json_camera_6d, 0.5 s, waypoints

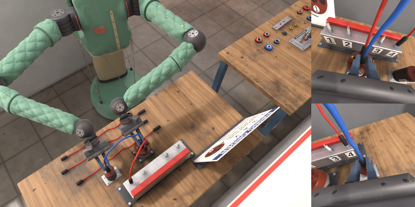R -230 297 1114, 44 88 20, -83 48 -29, 17. L -72 192 1177, 48 85 21, -79 52 -33, 17. Base. Camera 1242, 0 -52 -85
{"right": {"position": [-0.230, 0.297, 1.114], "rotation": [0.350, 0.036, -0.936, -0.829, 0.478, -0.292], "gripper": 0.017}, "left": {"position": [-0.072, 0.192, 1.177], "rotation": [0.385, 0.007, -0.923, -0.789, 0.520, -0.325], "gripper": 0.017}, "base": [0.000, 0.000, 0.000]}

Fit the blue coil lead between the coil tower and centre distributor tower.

{"right": {"position": [-0.230, 0.305, 1.128], "rotation": [0.362, 0.057, -0.931, -0.829, 0.476, -0.293], "gripper": 0.000}, "left": {"position": [-0.072, 0.201, 1.191], "rotation": [0.392, 0.027, -0.920, -0.789, 0.523, -0.321], "gripper": 0.000}, "base": [0.000, 0.000, 0.000]}
